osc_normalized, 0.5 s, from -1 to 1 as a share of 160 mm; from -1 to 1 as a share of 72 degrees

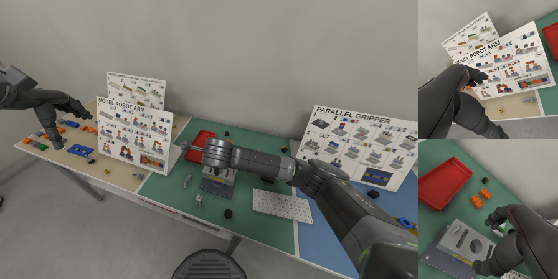R 415 -40 986, 0 -1 -100, 94 -33 0, 66, tips 15 6 124, 24 87 125, 7 87 125, -10 40 65, -21 40 59. L 371 361 1210, 0 0 -100, -100 0 0, 96, tips 15 12 123, 21 -106 124, 4 -106 125, -13 -107 122, -28 -104 102. Base. Head 0 45. Camera 73 3 1469, 71 0 -71, 0 -100 0

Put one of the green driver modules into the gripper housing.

[0.005, 0.002, 0.042, -0.001, -0.002, 0.000, -0.38, 0.000, 0.000, 0.000, 0.000, 0.000, 0.000, 0.000, 0.000, 0.000, 0.000, 0.000, 0.000, -0.002, -0.007, -0.001, 0.000, 0.000, 0.000, 0.000, 0.000, 0.000, -1.00, 0.000, 0.000, 0.000, 0.000, 0.000, 0.000, 0.000, 0.000, 0.000, 0.000, 0.000, 0.000, 0.000, 0.000, 0.000, 0.000, 0.000, 0.000, 0.000, 0.000]
